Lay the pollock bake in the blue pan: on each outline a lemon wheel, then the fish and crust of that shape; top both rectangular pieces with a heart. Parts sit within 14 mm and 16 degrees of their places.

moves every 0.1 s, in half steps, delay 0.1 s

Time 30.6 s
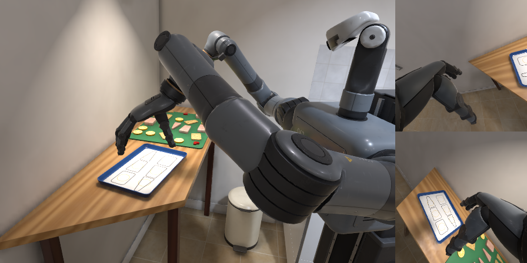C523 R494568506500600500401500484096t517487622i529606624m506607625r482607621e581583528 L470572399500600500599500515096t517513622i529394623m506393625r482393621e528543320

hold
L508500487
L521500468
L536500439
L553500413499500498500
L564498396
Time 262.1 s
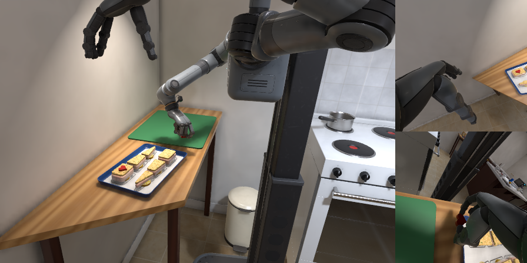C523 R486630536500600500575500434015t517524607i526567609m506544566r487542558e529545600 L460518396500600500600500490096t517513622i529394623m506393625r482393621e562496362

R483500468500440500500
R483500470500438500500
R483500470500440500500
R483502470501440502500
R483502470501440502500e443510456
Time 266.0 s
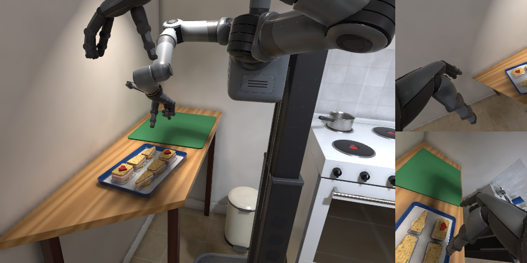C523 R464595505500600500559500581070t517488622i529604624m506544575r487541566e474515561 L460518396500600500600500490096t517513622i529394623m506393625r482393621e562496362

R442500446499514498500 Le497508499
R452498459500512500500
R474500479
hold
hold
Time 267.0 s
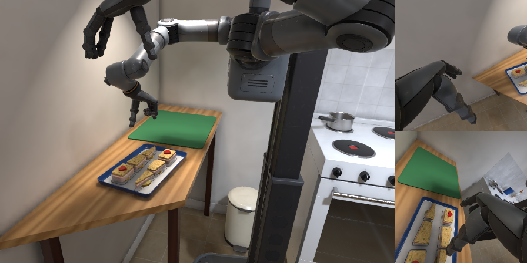C523 R451592493500600500568500573071t517487622i529605624m506544575r487541566e470515547 L460518396500600500600500490096t517513622i529394623m506393625r482393621e562496362

hold
hold
hold
hold
hold
hold
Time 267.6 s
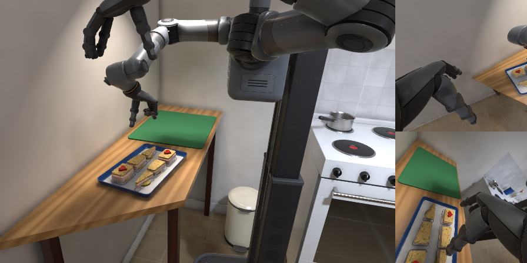C523 R451592493500600500568500573071t517487622i529605624m506544575r487541566e470515547 L460518396500600500600500490096t517513622i529394623m506393625r482393621e562496362

hold
hold
hold
hold
hold
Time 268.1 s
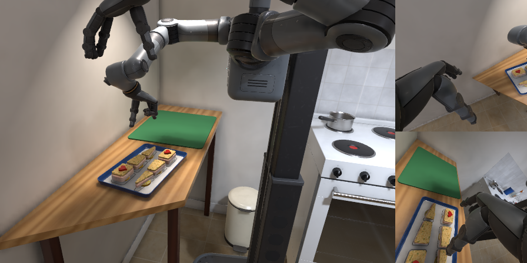C523 R451592493500600500568500573071t517487622i529605624m506544575r487541566e470515547 L460518396500600500600500490096t517513622i529394623m506393625r482393621e562496362

done
